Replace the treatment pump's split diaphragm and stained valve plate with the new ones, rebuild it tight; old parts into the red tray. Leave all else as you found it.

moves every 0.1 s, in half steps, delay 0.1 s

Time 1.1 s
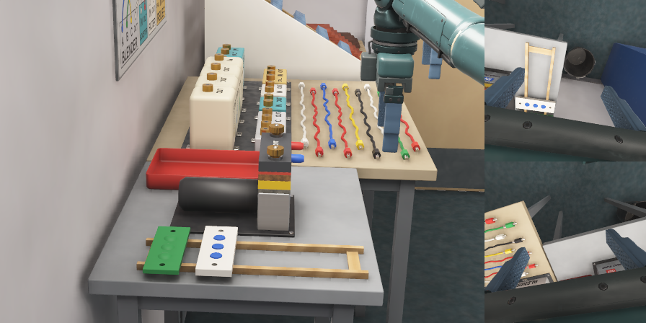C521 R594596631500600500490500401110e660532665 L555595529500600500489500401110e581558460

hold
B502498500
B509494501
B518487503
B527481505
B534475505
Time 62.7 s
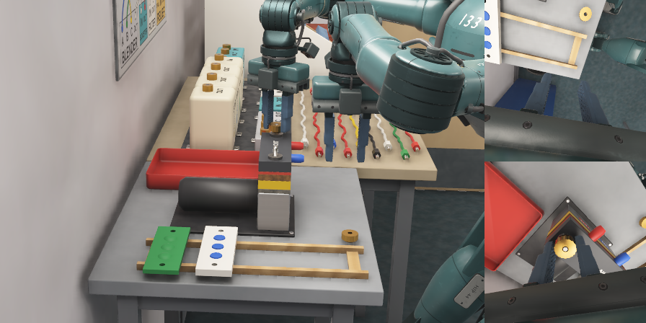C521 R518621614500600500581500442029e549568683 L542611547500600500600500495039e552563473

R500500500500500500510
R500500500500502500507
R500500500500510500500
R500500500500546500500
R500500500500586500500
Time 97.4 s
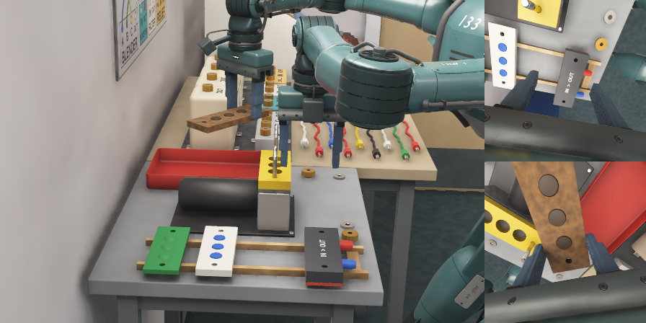C521 R502618625500600500432500574057e549565683 L529618564500600500600500494074e539566490

R473532527500538500500 L465476604
R473532527500538502500 L465486604
R475532527500538502500 L465498598
R477536525500536500500 L472510575
R477536525500536500500 L482516547
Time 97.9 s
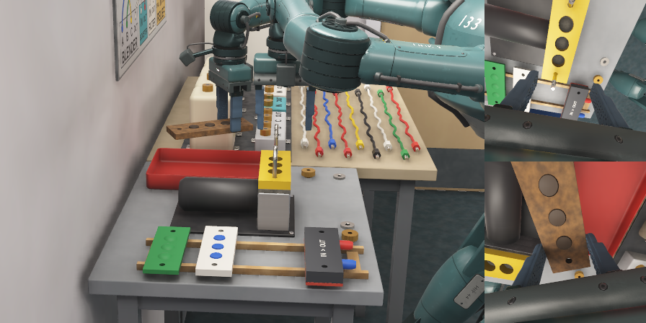C521 R495627633500600500463500593057e549569684 L520612592501600499600499494074e531563518

R477536523500538502500 L491512520
R479536521500538502500 L496506506
R483536517500534500500e496510494
R489534511500528500500 L500500500500500502500e502490496
R494520504500516502500 Le502490496
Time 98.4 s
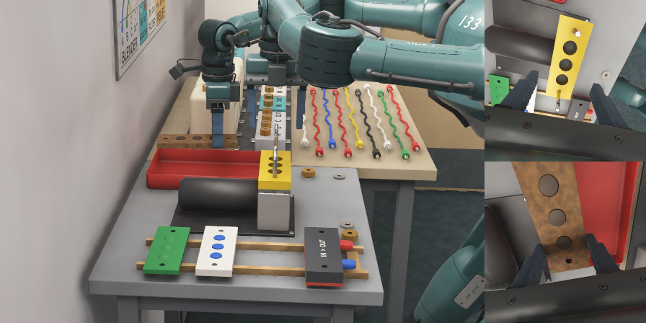C521 R489637639500600500498500600057e549573683 L517614599501600500600499494074e531564525

hold
R500498500500500500500
hold
hold
hold
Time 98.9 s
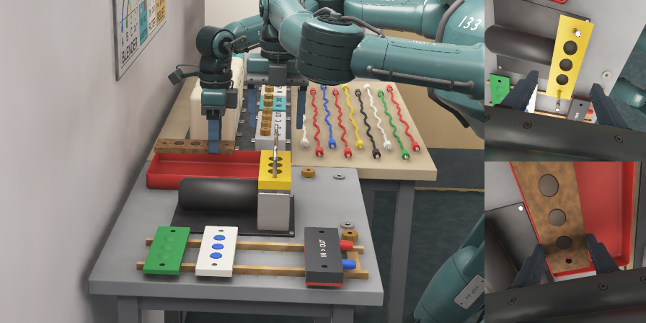C521 R488640639500600500505500600057e549574683 L517614599500600500600500494074e531563525

R500500500
R502512500 L500514500
R504536502 L500536500
R504560502 L502562498
R502576502 L502584498
R502570500 L502582500
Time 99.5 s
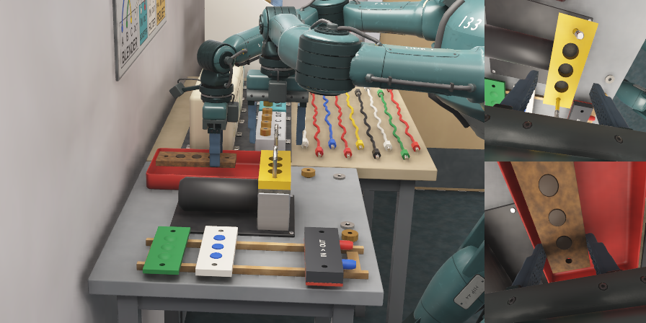C521 R489649639500600500505500600057e549578683 L518624599500600500600500494074e530567525

R500548500 L500560500
R500524500 L500532500
L502512500
hold
L498500500
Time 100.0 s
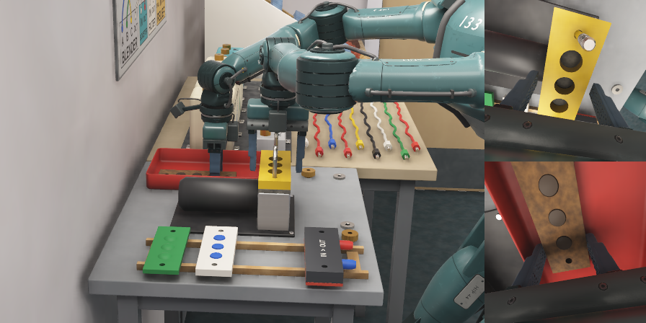C521 R489657639500600500505500600057e548583681 L518635599500600500600500495074e530574525

L498500500500500500460
L498500500500500500460
L498500500500500500460
L500500500500500500460
L500500500500500500490
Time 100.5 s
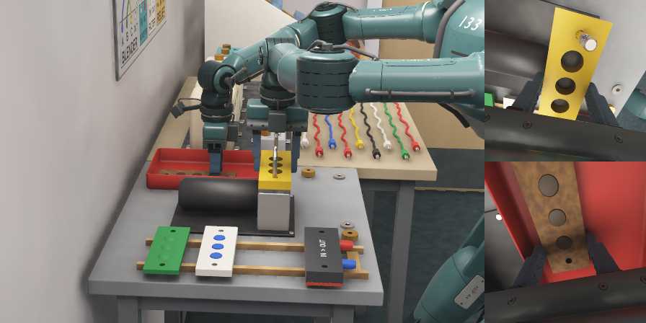C521 R489657639500600500505500600057e548583681 L518635599500600500600500495057e530574525

L500500500500500500490
L500500500500500500490
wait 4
R502508500500500500510 L498480500
R502508500500500500506 L498458500
L500438502
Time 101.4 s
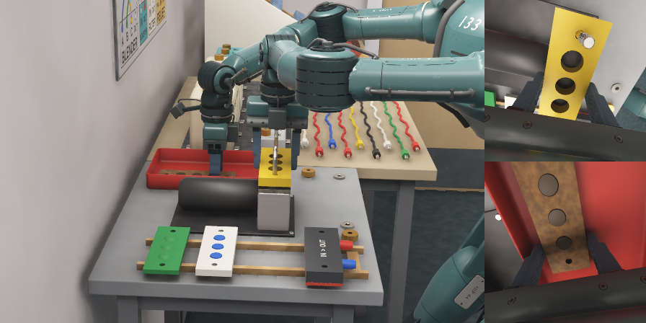C521 R489658639500600500505500600064e548583681 L517632599500600500600500494057e530573525

R500496500 L502428502
R500480500 L500424500
R500462500500500500511 L498424496
R500448500500494500500 L497420480
R500440500500486500500 L496420460
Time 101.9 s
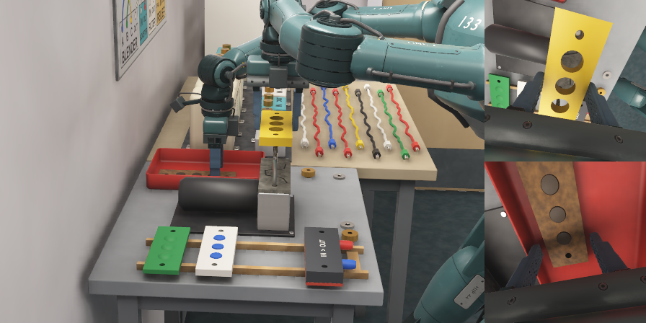C521 R489653639500600500504500600073e548581682 L518613598500600500600500494057e531563524

R502440498500476500500 L495438430500498498500
R504446496500466500500 L493460406
R506448494500462500500 L491488392
R510448492500464500500 L491512390
R511450489500464500500 L493538396
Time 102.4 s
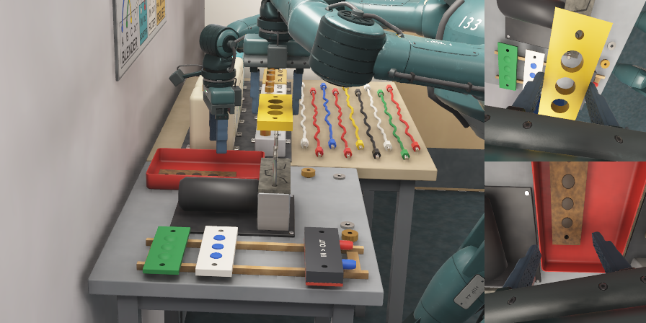C521 R490637638500600500476500597074e549574684 L516602575500600500600500495057e534558506

R513450487500464500500 L493556406
R517452485500464498500 L494574420
R519454481500464498500e502470500 L495586432
R521458479500464500500e502472500 L497598446
R525460477500464500500e502484502 L498602460
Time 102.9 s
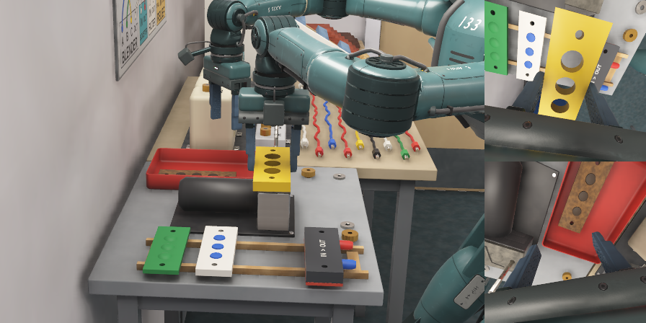C521 R494624634500600500445500583074e550568685 L514621553500600500600500495057e542568484

R527464477500464500500e502488502 L499604474
R529468473500464500500e502484500 L499602486
R533470470500464500500 L500582492
R534472468500462500500 L500554496
R534478468500462498500 L502524500500502502500
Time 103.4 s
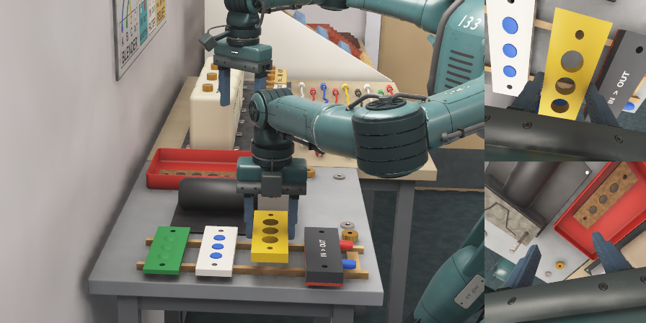C521 R502615627499600500420500559074e551563685 L513646547500600500600500496057e546580480

R536482466500464498500 L500506502
R538488464500464500500 L500500500500500500500
R538492464500464500500
R538500466500464500500
R536508466500464500500 L500498500
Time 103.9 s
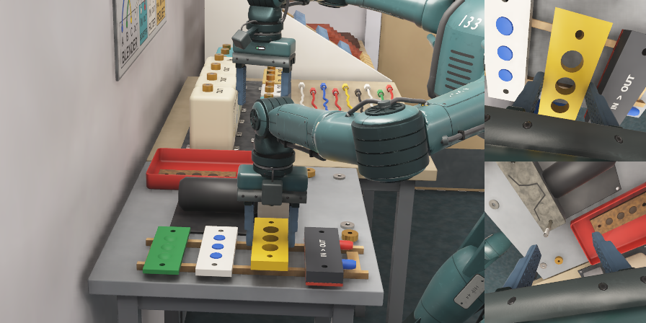C521 R513611618500600500404500528074e550561683 L513648547500600500600500495057e546581480

R531518472500468500500
R521522481500474500500
R510516492500484498500
hold
R500502500
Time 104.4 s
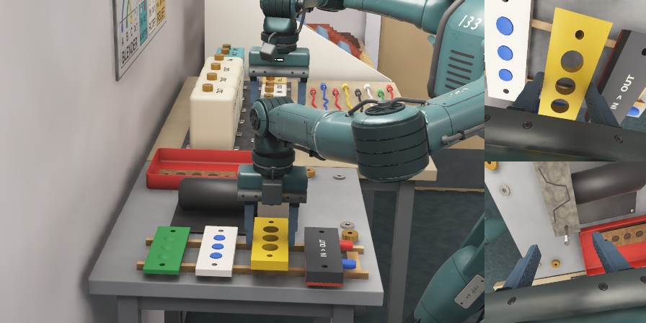C521 R518615612500600500400500505074e548563681 L513648547500600500600500495057e546581480

hold
R500502500 L500502500
R500516500 L500516500
R500536500 L500530500
R498560500 L500532500
R498578500 L500522500
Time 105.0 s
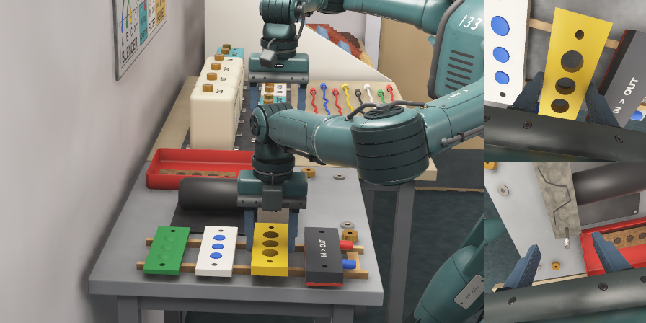C521 R518619612500600500400500505074e548565681 L513652547500600500600500495057e546583481

R500578500 L500512500
R500568500e500524502
R500550500
R498532500
R500514500
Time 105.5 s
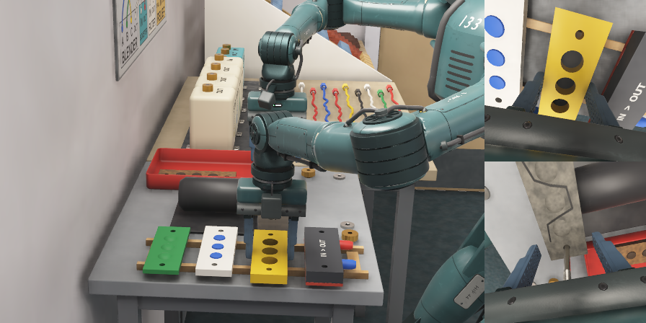C521 R518637612500600500400500505074e547573681 L513654547500600500600500495057e546584481

hold
R500500500
R498500500500500500460
R498500500500500500460
R500500500500500500460
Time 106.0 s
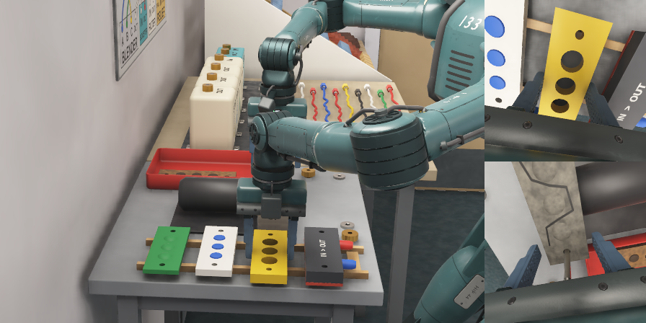C521 R518639612500600500400500505069e547574681 L513654547500600500600500495057e546584481

R500500500500500500460
R500500500500500500490
R500500500500500500490
R500500500500500500490
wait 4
L502506500500500500517
hold
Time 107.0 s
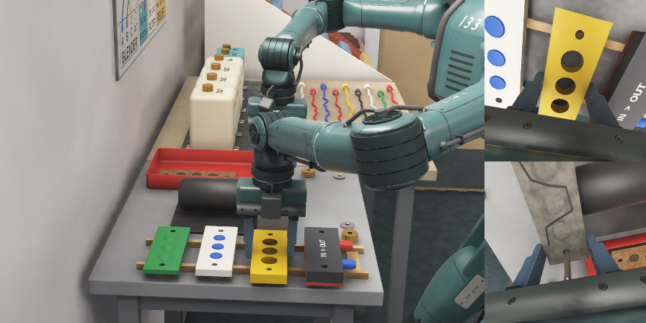C521 R518639612500600500400500505057e547574681 L513654547500600500600500495057e546584481

hold
hold
hold
hold
R500492500
R500478500
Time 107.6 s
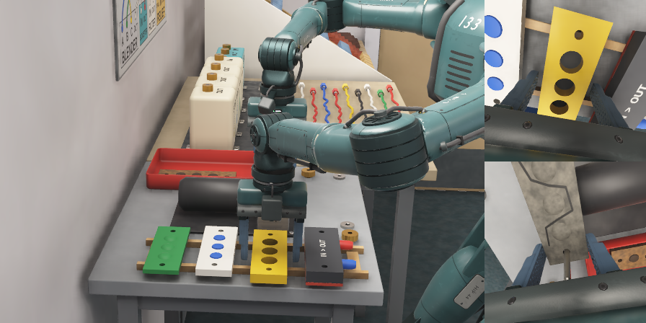C521 R518639612500600500400500505057e547574681 L513655547500600500600500495074e546585481

R498460498 L500490500
R500446498 L500472500e498480498
R500440500 L492452500
R500440500 L480440501
R500440500 L454446504
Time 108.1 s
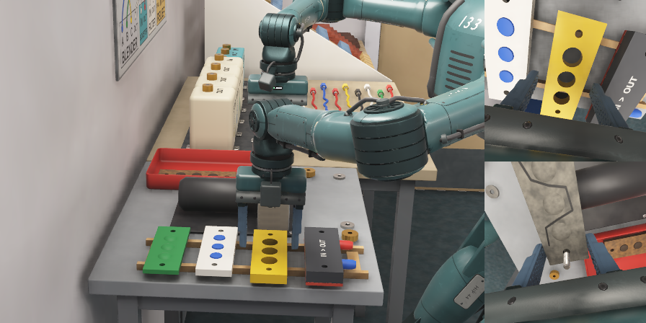C521 R518626612500600500400500505057e548569681 L512647547499600500600501495074e545581481

R500442500 L420462510
R498446504500510500500 L401480513
R496450510500524500500 L395494513
R493462522500534500500 L393502513
R488480535498538500500 L395508513500502502500
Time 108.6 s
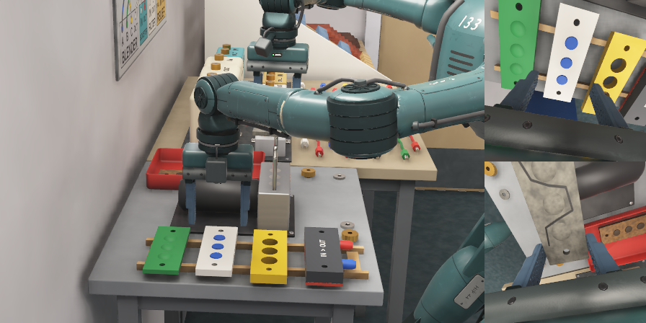C521 R518612614500600500401500517057e549562682 L489640550500600500600500495074e538578491

R484496545498538500500 L410512510
R484508547500538500500 L434512507
R486518545500538500500 L460508504498500502500
R486522543500538500500
R486524543500538500500
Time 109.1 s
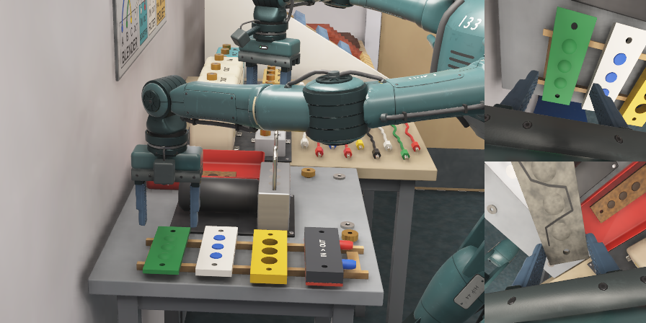C521 R514613626500600500414500551057e554562689 L471642553500600500600500494074e532580510

R486526543500538500500
R486528541500536500500e517504519
R486530539500538500500
R488528539500538500500
R488532539500538500500
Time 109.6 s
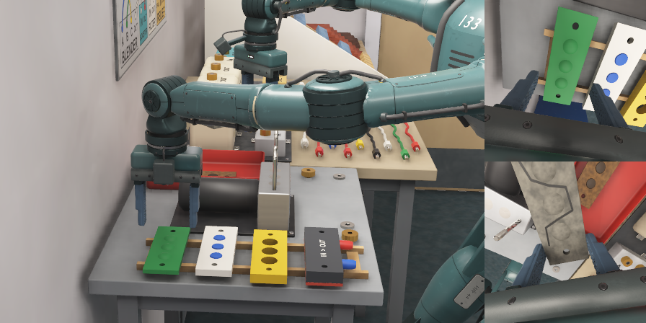C521 R510620637500600500438500579057e558565694 L471642553500600500600500494074e532580510

R488532537500538502500
R488532537500536502500
R488534537500536500500
R488536535500538500500
R490536533502538500500
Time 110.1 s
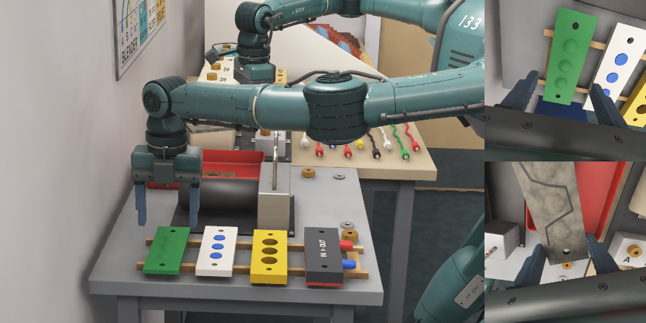C521 R507630647500600500470500595057e562569698 L471642553500600500600500494074e532580510

R489536531500538500500
R491538526500536500500
R493538520500532500500
R497528512500522500500
R498512504500510502500
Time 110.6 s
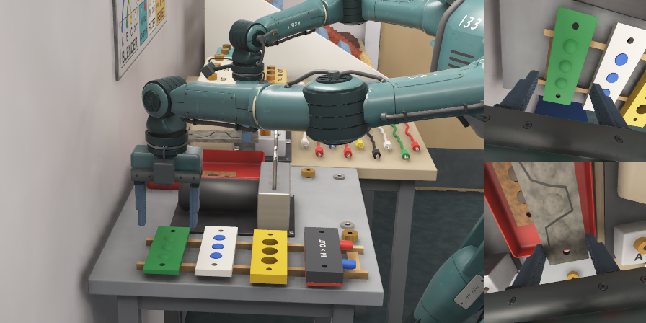C521 R504640654501600500502500600057e563573699 L471642553500600500600500494074e532580510

R500502500
R502500500500500500500
hold
R500512500 L498508502
R500532498 L498522506
